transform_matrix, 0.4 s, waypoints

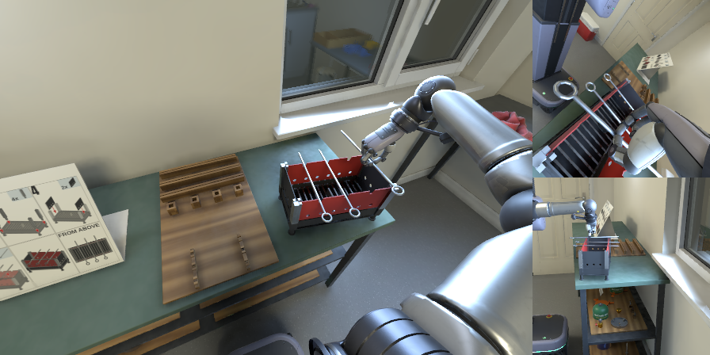R 422 -422 222, -1 -10 -100, 11 99 -10, 0, tips 14 30 90, 16 44 92, 6 37 53, -9 36 47. Base. Head -18 48. Camera 125 -27 620, 64 -21 -74, -31 -95 0
matrix: -0.993 0.114 -0.010 0.422 0.115 0.989 -0.098 -0.422 -0.001 -0.098 -0.995 0.222; gripper: 0.000; thumb: 0.014 0.030 0.090; index: 0.016 0.044 0.092; middle: 0.006 0.037 0.053; ring: -0.009 0.036 0.047
base: 0.000 0.000 0.000
head: -0.315 0.838

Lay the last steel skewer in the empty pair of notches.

matrix: -0.994 0.104 -0.014 0.423 0.105 0.983 -0.147 -0.420 -0.002 -0.148 -0.989 0.172; thumb: 0.015 0.037 0.087; index: 0.017 0.039 0.088
